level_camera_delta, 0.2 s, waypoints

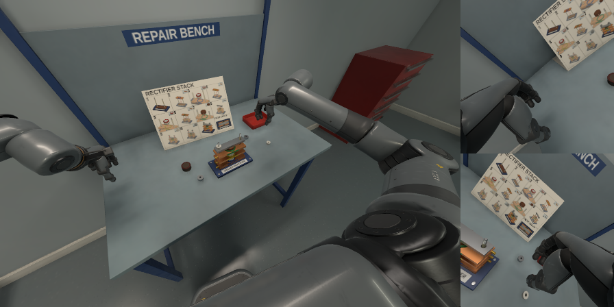R 150 405 590, -2 100 0, -53 -1 85, 32, tips 17 22 124, 26 71 125, 6 71 124, -13 40 66. L -404 421 315, 0 100 1, 46 1 -89, 53, tips 17 -11 123, 27 -81 125, 6 -81 124, -13 -40 66. Base. Head -20 47. Camera 594, 0 73 68, 100 0 0

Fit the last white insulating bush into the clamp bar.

R538504523501500499499t500500500i500500500m500500500r500500500 L500500500t500500500i500499500m500499500r500500500 B500500500 E501500
